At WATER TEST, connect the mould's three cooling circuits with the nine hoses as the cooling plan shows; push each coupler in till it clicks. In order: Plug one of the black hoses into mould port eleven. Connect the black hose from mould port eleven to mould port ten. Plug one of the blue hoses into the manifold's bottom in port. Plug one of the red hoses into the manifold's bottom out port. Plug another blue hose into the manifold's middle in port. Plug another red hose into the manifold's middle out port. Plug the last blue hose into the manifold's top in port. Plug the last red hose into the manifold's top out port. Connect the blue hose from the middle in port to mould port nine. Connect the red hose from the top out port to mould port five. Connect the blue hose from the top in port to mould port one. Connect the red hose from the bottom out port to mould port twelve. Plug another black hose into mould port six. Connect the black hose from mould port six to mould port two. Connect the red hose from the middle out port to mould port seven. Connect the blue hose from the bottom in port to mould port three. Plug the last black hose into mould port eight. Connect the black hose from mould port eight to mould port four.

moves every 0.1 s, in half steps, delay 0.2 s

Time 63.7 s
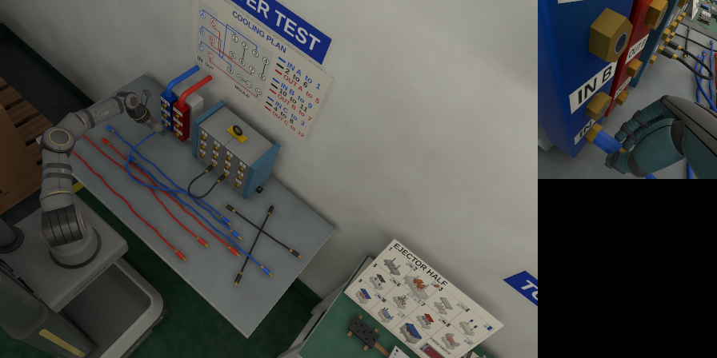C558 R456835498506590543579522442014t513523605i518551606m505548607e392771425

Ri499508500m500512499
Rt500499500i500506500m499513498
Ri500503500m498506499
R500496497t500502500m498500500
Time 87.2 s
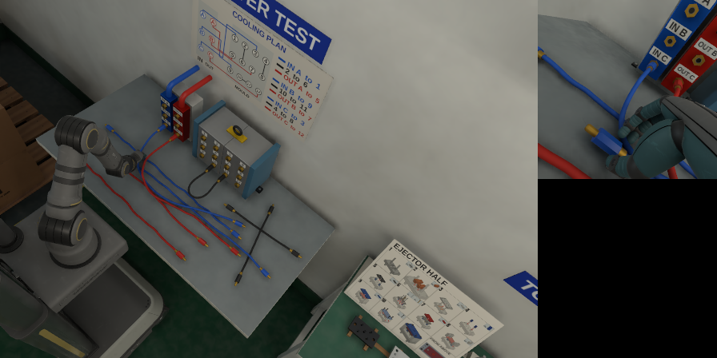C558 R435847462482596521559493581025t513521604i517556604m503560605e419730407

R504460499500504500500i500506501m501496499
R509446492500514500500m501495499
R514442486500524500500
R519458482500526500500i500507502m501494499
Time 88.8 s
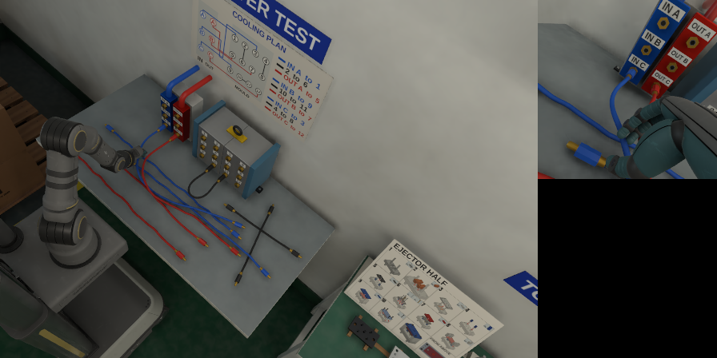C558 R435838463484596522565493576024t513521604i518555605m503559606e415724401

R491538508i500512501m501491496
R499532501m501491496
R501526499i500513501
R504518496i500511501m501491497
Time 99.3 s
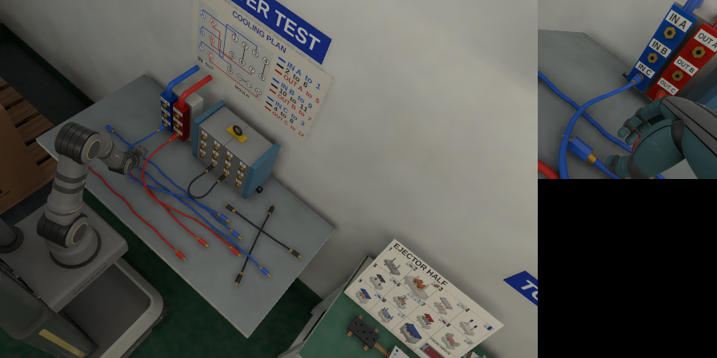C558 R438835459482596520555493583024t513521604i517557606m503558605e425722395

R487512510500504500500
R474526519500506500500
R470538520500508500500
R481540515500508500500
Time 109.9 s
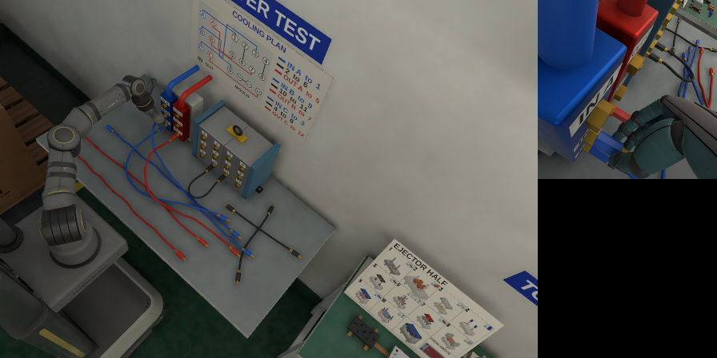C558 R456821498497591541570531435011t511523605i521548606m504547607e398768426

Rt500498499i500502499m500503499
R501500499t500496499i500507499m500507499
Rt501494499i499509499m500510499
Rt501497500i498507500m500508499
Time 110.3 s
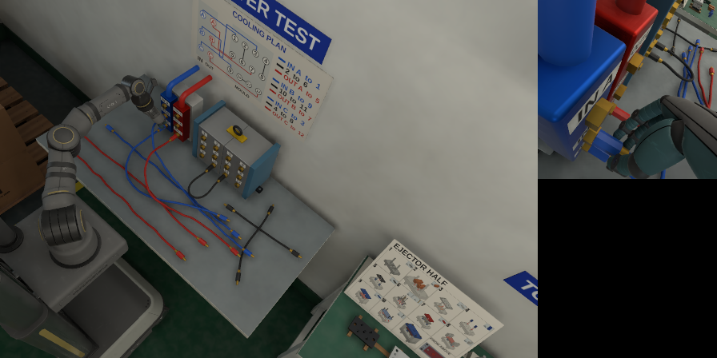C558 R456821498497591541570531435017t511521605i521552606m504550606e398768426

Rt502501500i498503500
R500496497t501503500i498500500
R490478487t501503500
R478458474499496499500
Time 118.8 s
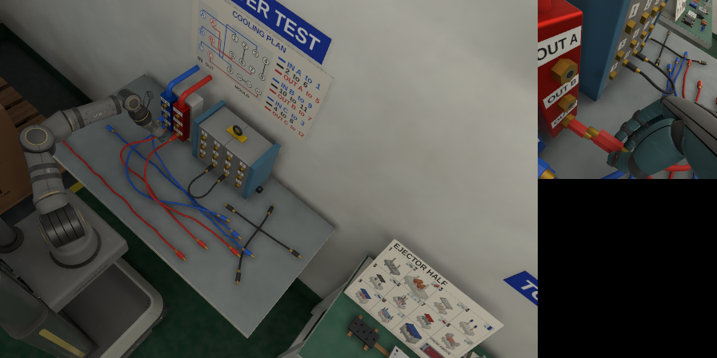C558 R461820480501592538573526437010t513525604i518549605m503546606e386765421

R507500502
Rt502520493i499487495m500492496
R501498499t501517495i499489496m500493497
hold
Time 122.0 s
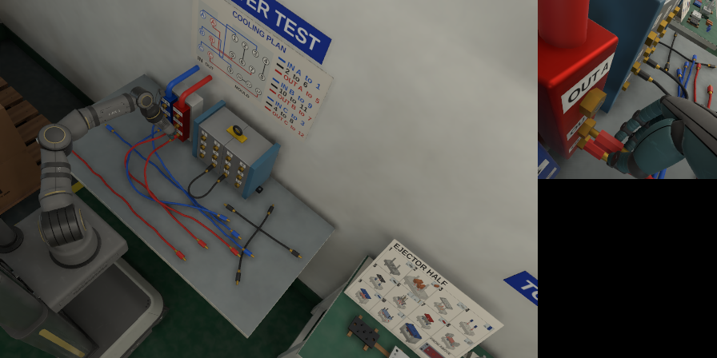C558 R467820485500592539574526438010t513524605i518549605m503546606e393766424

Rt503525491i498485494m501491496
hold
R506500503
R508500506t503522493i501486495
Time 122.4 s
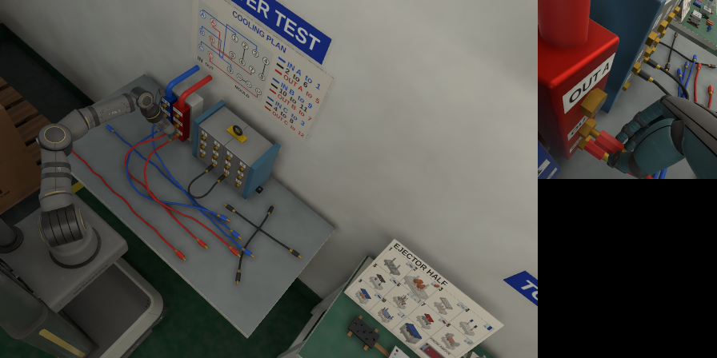C558 R467820486500592539574526438010t512525605i516549605m502546606e393766424

R511500509t503520493i502488495m502492496
R512500510t503522493i501486495
R512500513t503525491i500484494m502491495
R512498516t504526490m501490495
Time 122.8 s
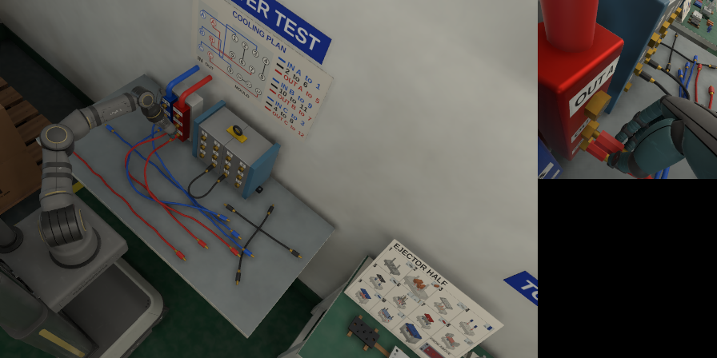C558 R468820486500592538574526438010t511524605i518549606m503546606e395767425

R512498519i499484493m500490495
R511498523
R507498519
R504498516503498500500
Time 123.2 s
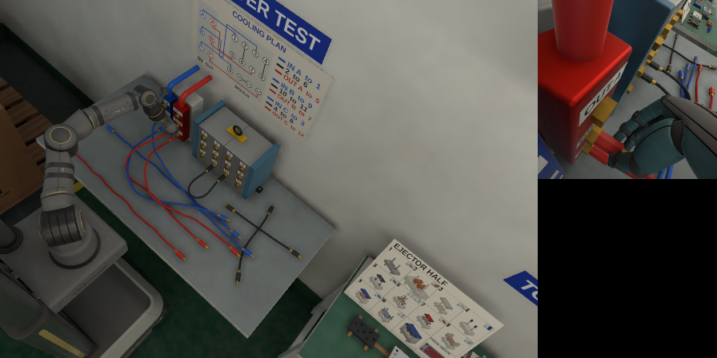C558 R469820488500593538574525438010t511525605i519549606m503546606e397767425

R500498506
R497500494
R496500493
hold
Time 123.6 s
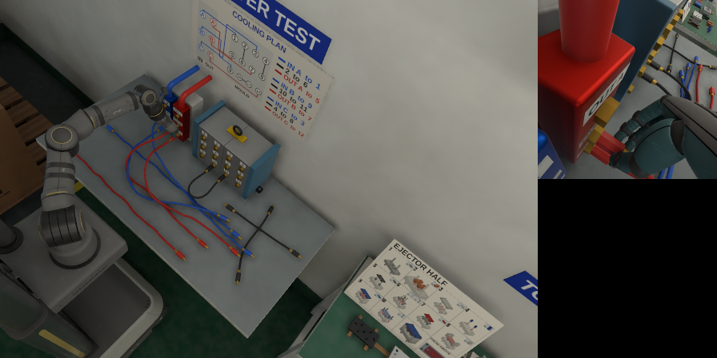C558 R469820488500592539574526438010t511525605i519549606m502546606e396767425

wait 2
Rt502523492i498486494m501492496
Rt501512496i499495497m501499498
Rt501501499i500505499m500509500
Rt500496500i500508500m500513500
Ri499508500m500511499
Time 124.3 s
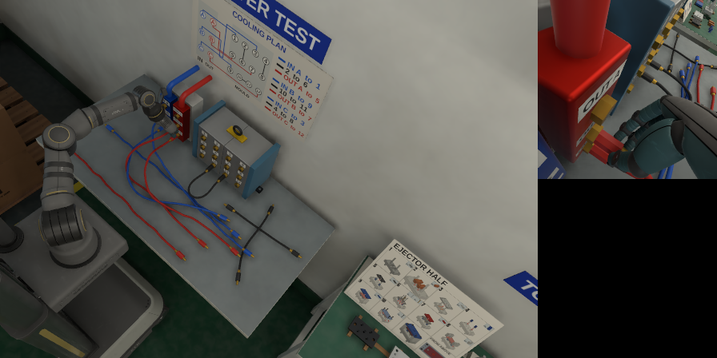C558 R469820487500592539574526438011t512525605i519550606m503547606e395766425

Rt500495500i498505500m500505499
Rt500498500
Ri499500500
R496488493
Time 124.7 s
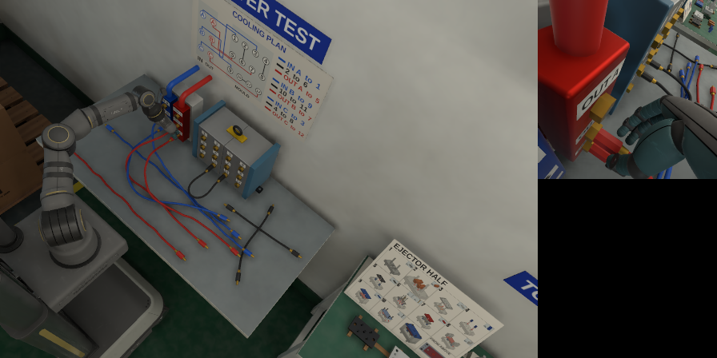C558 R468820487500592539574526438025t513521605i518558605m503558605e395766425

R488470481t500501500
R472454468499490499500e451476480
R457450455496476496500
R437460455493458493500
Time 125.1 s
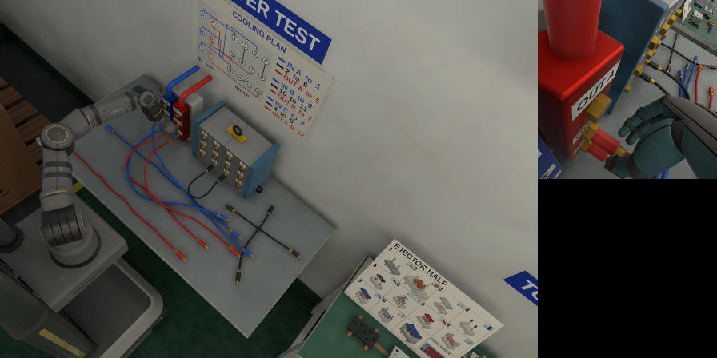C558 R467817485500592539574526439024t513521605i517558605m503558605e391764423

R419474464492446491500
R408488485492436488500
R406500509493432487500
R410508528495430486500
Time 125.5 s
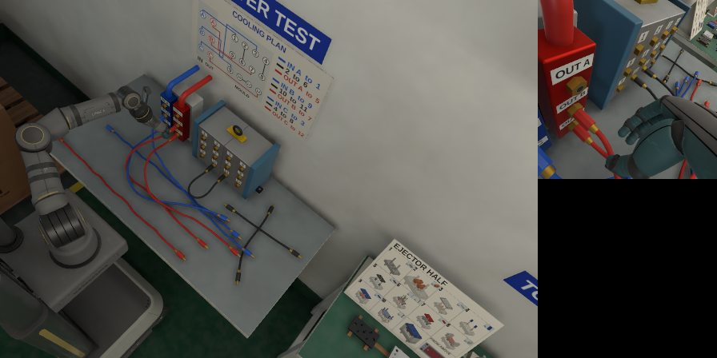C558 R455811478494593535589521459024t513521605i517558605m503558605e375757414

R416510536496430487500e461488462
R417510540498430486500e470486465
R420514540500432486500e480480470
R421522542503430486500e488474473
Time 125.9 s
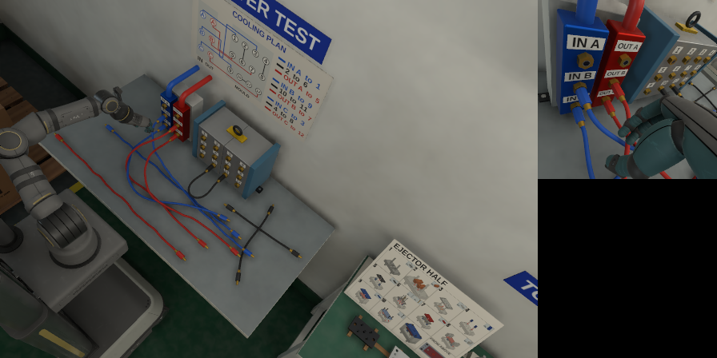C558 R439812483489595528599512500024t513521605i517558605m503558605e367754406

R424532539505430487500e500468480
R426546538505430487500
R427560536506432489500
R440562530507440490500
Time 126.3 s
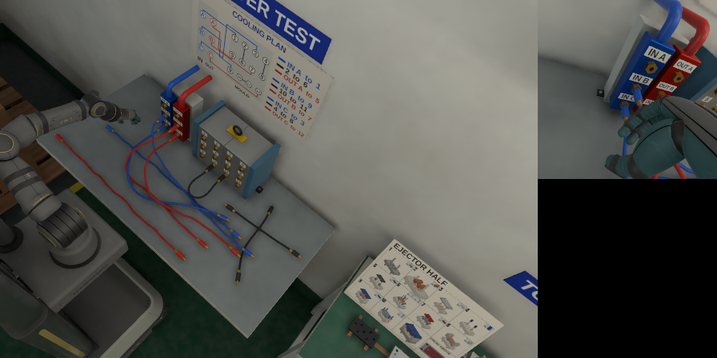C558 R424817490486596524590503543024t513521605i517558605m503558605e367749402

R458554520507456493500
R477548511504470496500
R486546505503478497500e618448534
R490540504501482499500e645450536
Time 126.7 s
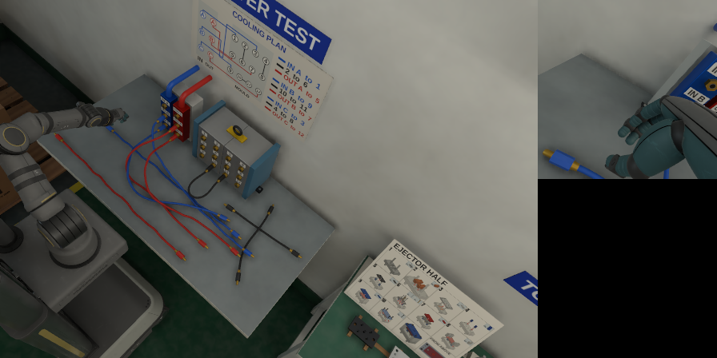C558 R414827495484596522571496570024t513521605i517558605m503558605e377741406

R491528508504486499500e631468530
R493514507503490500500e577488517
Re532500508
hold
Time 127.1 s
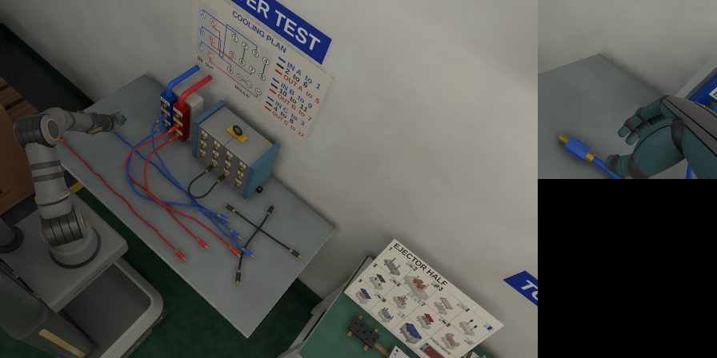C558 R412835496484596522563493577024t513521605i517558605m503558605e398735411

R501500499
hold
hold
R488512511
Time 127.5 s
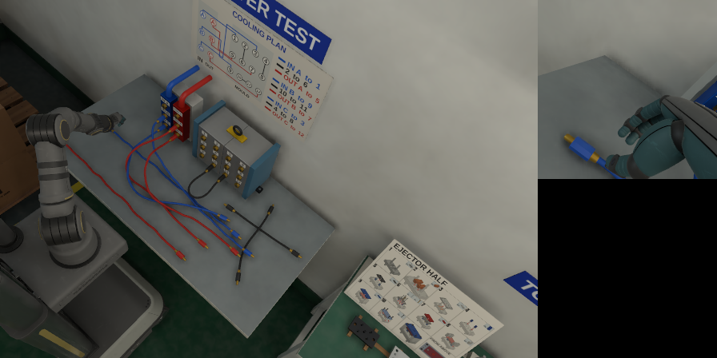C558 R411835496483596522562493578024t513521605i517558605m503558605e399735411

R477526522
R475538523
R481542515500502500500
R493538507
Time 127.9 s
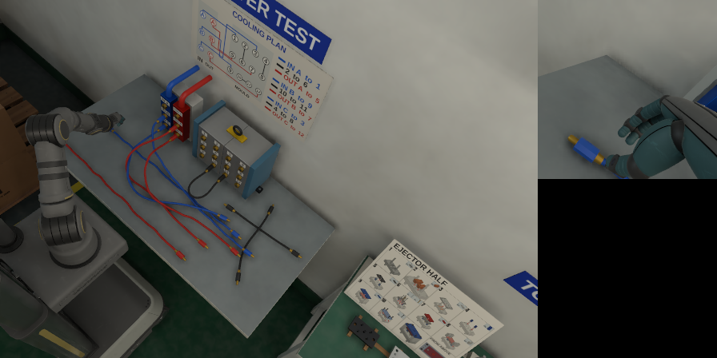C558 R409838499483596521562494578024t513521605i517558605m503558605e396739414

R497532503
R501524501
R501520499
R500512500
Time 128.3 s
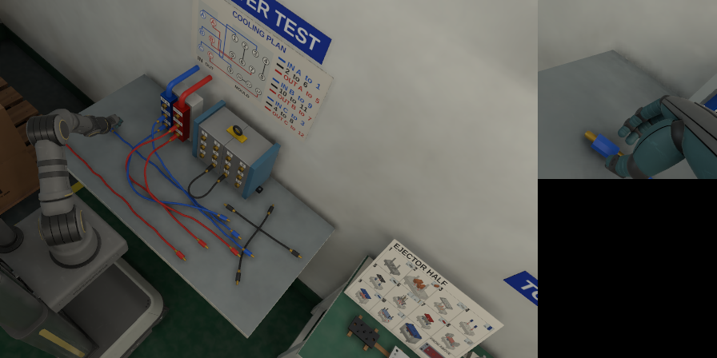C558 R407845500483596521563494577024t513521605i517558605m503558605e397743417

hold
hold
hold
R501498499t500503500i500497500m500497500
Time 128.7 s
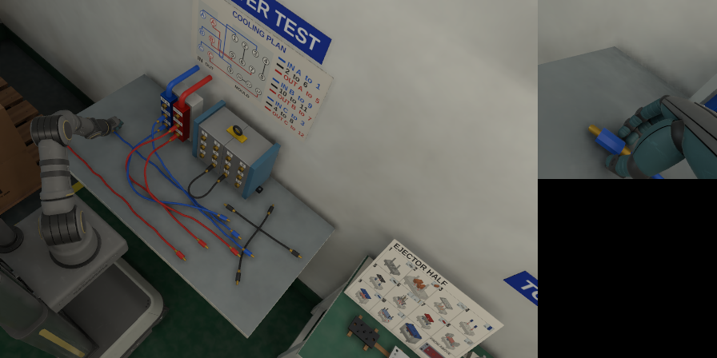C558 R407847500483596522563493577024t513521605i517558605m503558605e397744417

Rt500505500i500495500m500495500
Rt500505500i500495500
Rt500505500i500494500m500495500
Rt500501500i500494500m500495500
Rt500499500i500499500m500495500
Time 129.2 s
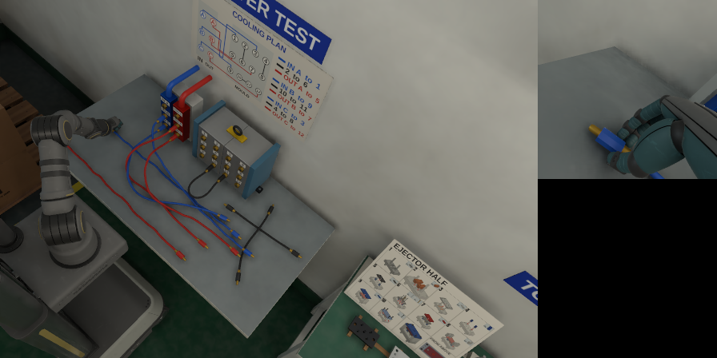C558 R407847500483596522563493577015t513525605i517553606m503553605e397744417

Rm500495500
Rm500495500
Rt500506499i500495499m500499500
Rt501515496i500489497m501497498
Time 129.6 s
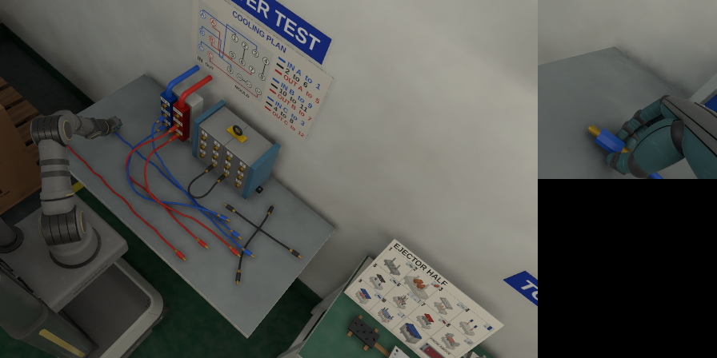C558 R407847500483596522563493577014t513524605i517553606m503548606e397744417

Rt502522492i500485495m501495497
Rt502523491i499485494m501493496
Rt502523491i499484494
hold
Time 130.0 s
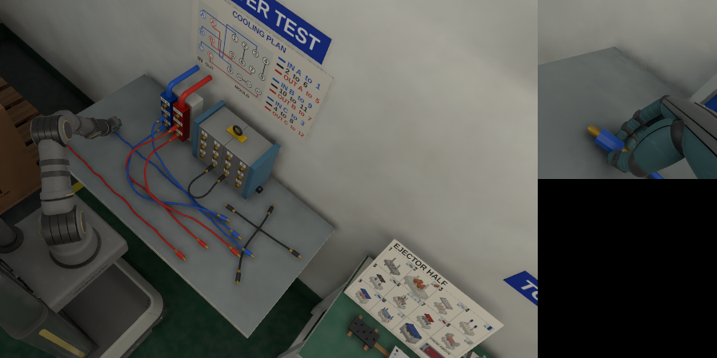C558 R407847500483596522563493577010t513526604i518551606m504548605e397744417

R503496500
R503482500
R506466497500502500500
R509452495499510501500e474476478
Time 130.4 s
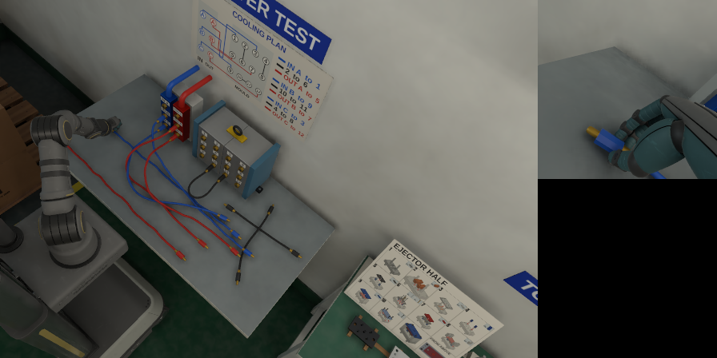C558 R407846500483596522563494577010t512526604i519550606m504549605e397744417

R510448496498518504500
R511446495496526507500
R523438489493540510500
R533426482488554514500
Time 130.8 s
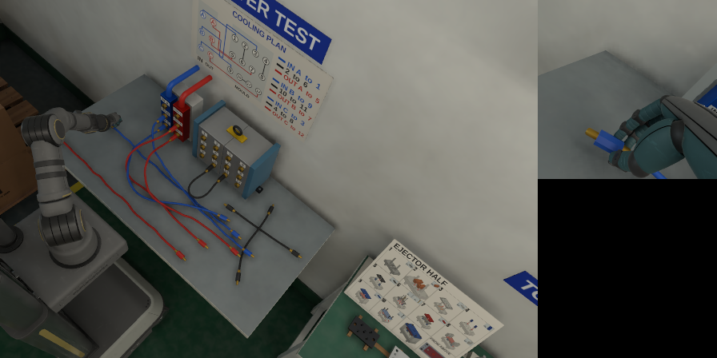C558 R408838500483596522570495571010t512526604i519550606m504549605e395739413

R542420474487566518500
R546424470488570520500e537468475
R553434469491574522500e526474478
R559444466494574522500
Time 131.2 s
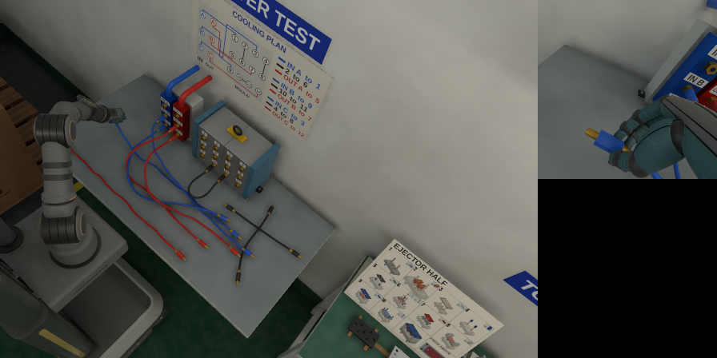C558 R415824496482596523591507541010t512526604i519550606m504549605e406731409

R565452463497576523500
R569460462499574523500
R570460461502574523500
R573460461504574521500
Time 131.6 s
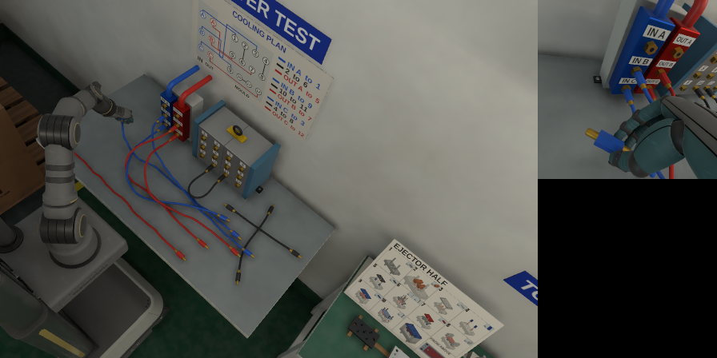C558 R425815490480594529598521497010t512527604i519550606m504549605e410728406

R576456469507572521500e544490486
R580456482508570520500e555500491
R579464508510560516500e562516507
R571480529508548512500e556534524
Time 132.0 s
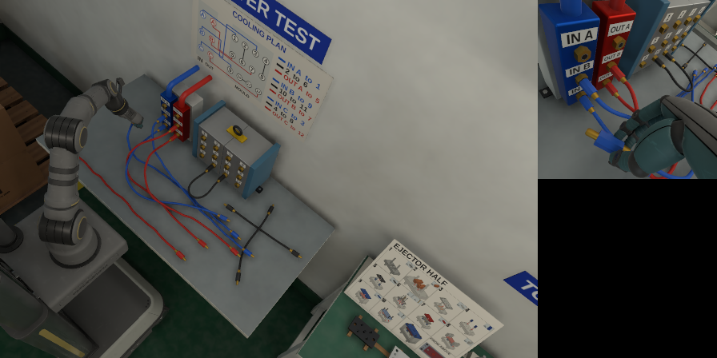C558 R438808485484590541583535457010t511527604i519550606m504549605e417726403

R558492541504530507500e549542534
R546498539503516503500e535542533
R529498528
hold
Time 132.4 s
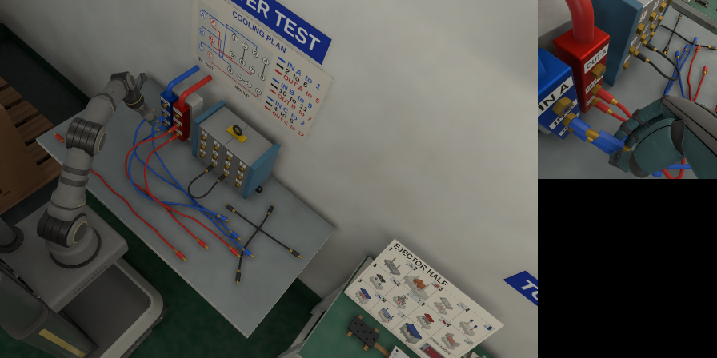C558 R449805491489588547569541440010t511527604i519550606m504549605e426732408

hold
hold
R504500502497506503500
R506500506496512504500
R508502509494516506500
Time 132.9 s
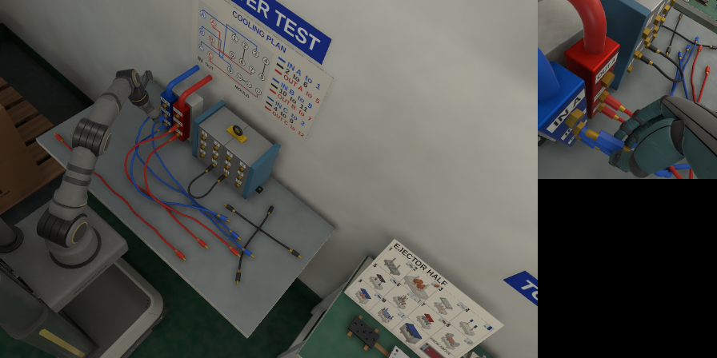C558 R451805493490587547569541440010t511527604i519550606m504549605e427734410

R508502509494516506500e514534523
R510502507e518530519
R510500507497506503500e517524512
R508498506e510516507
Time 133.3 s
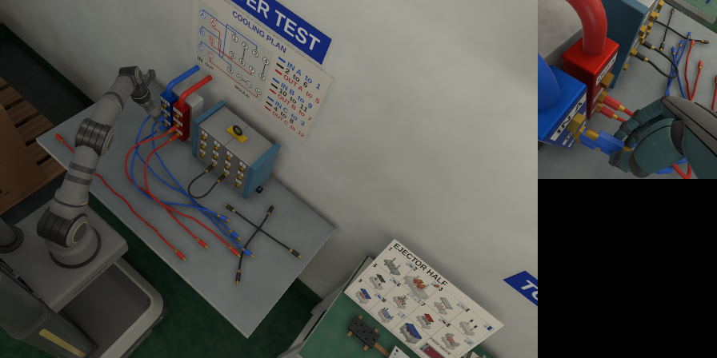C558 R452806494491589545562541432010t511527604i519550606m504549605e429740413

R507498504e508512506
R508498506
R508500506
hold
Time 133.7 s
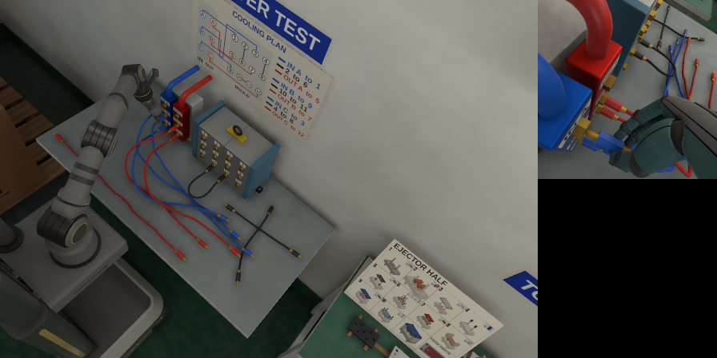C558 R453806496491589544560540431010t511527604i519550606m504549605e430743414

hold
hold
R507498504503494497500
R510498507504486496500
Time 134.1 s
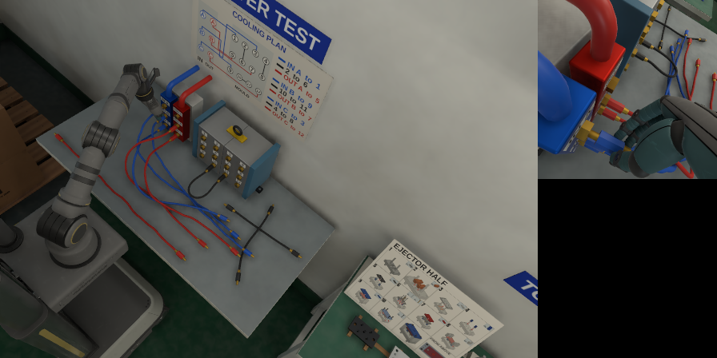C558 R454806496491589544560540431010t511527604i519550606m504549605e430743415

R512498510506480494500
R511498512507480496500
R511498514506486497500
R511498517
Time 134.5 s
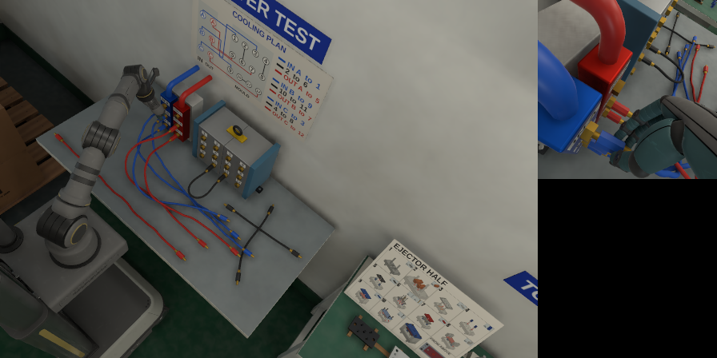C558 R455806497489588546567540438010t510527604i519550606m504549605e431742414

R512498522
R511496523
hold
R505498514
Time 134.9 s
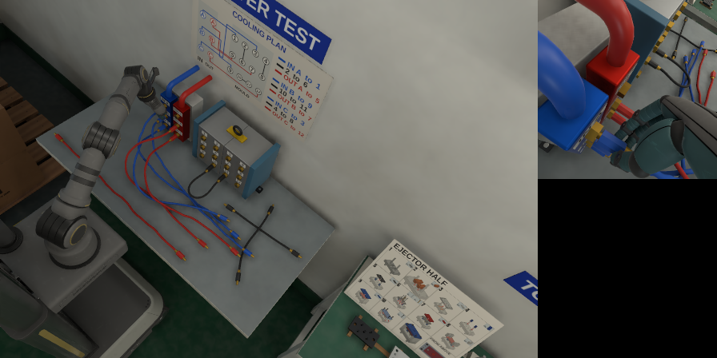C558 R456806499488588546569541440010t510527604i519551606m504549605e431744415

R501500504
R497500494
R497502494
R499500496
